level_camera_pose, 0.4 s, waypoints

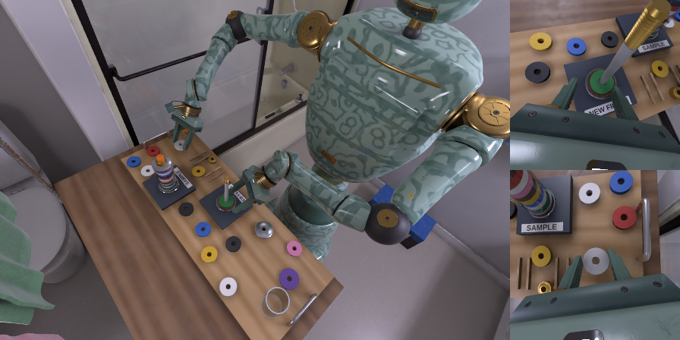R -207 704 625, -31 85 -43, -80 1 59, 47. L 8 692 388, -65 74 -18, -24 2 97, 62. Base. Camera 1597, 9 80 59, 99 -11 0
R448676406469585457420501559047 L502673347435574482476502597062 B500500500

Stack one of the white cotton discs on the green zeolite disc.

R461655391474585453413500549038 L515666322441574467453502588062
